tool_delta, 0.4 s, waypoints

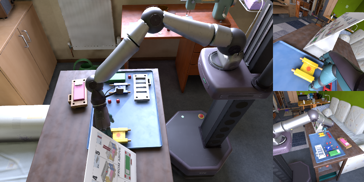R -120 813 429, 21 98 -1, 3 -2 -100, 64, tips 15 -8 124, 15 100 126, 6 44 74, -10 40 66, -21 39 59. Base. Camera 872, -1 77 63, 100 1 0

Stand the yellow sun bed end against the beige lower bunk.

R498501541500500500489t500508500i500498500m500500499r500500500l500500500 B500500500
